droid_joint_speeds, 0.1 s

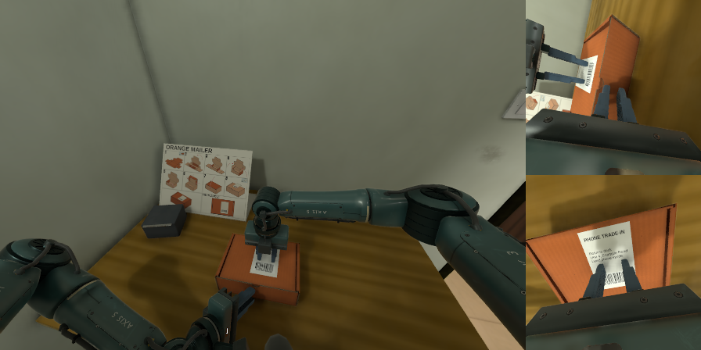R joints 83 11 -99 89 -97 79 -95, 431 18 89, 1 0 -100, -9 -100 0, 30. L joints 62 42 -127 132 -34 -68 25, 335 58 56, 74 -49 -46, -50 5 -86, 14. Torso joints 398. Base. Head 4 32. Camera 118 7 568, 85 6 -53, 7 -100 0

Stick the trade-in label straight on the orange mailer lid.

[-0.01, 0.03, -0.03, 0.34, -0.07, 0.00, 0.32, 0.73, 0.00, 0.00, 0.00, 0.00, 0.01, 0.00, 0.00, 0.87, 0.000, 0.000, 0.000, 0.00, 0.00, 0.00]
